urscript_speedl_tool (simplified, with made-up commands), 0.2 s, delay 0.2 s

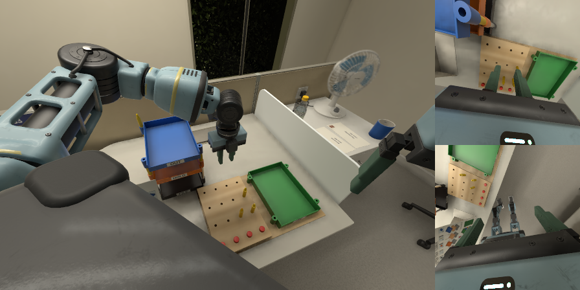R 251 204 100, 0 100 0, 84 0 -54, 110. L 29 442 389, -1 100 1, 94 0 35, 30. Base. Head 32 44. Camera 657, 0 69 72, 100 0 0

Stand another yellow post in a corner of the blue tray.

right: speedl(in_tool([0.000, 0.000, 0.000, 0.00, 0.00, 0.00]), a=5)
right: rq_move(0)
left: speedl(in_tool([-0.113, 0.105, 0.168, 0.00, 0.00, 0.00]), a=5)
left: rq_move(186)
set_base([0.000, 0.000, 0.00])
set_head([0.00, 0.00])
